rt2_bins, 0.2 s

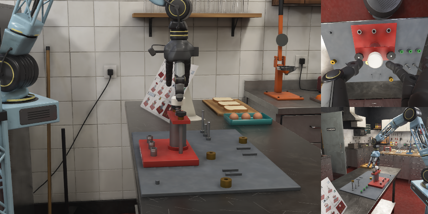R 437 -480 234, 0 0 -100, 64 77 0, 64, tips 0 -44 176, 30 124 157, 0 42 178, -30 122 159. Base. Camera -505 -1506 465, 63 75 -20, 77 -64 0

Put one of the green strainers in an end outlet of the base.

0 128 128 135 128 128 128 147 128 128 128 128 128 128 128 128 128 128 128 128 128 128 128
